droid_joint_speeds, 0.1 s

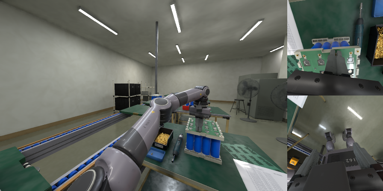R joints 159 -10 -127 53 -11 106 -130, 341 20 359, 0 0 -100, 0 -100 0, 94. L joints -61 140 59 36 -68 102 -160, 537 488 165, -1 -1 -100, -47 88 0, 4. Torso joints 239. Camera 86 88 407, 30 95 -11, 95 -30 0

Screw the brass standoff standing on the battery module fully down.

[-0.01, 0.00, 0.00, 0.00, 0.00, 0.00, 0.00, 0.00, -0.04, 0.06, 0.00, -0.11, 0.01, 0.01, -0.05, 0.80, 0.000]
